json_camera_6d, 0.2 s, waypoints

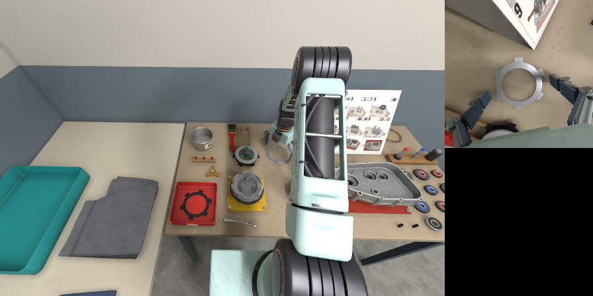R 267 23 943, 6 61 79, 63 59 -51, 138. Base. Camera 753, 0 -63 -77
{"arm": {"position": [0.267, 0.023, 0.943], "rotation": [0.772, -0.531, 0.350, 0.632, 0.585, -0.507], "gripper": 0.138}, "base": [0.000, 0.000, 0.000]}

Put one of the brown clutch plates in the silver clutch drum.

{"arm": {"position": [0.270, 0.029, 0.949], "rotation": [0.576, -0.629, 0.522, 0.817, 0.443, -0.368], "gripper": 0.138}, "base": [0.000, 0.000, 0.000]}
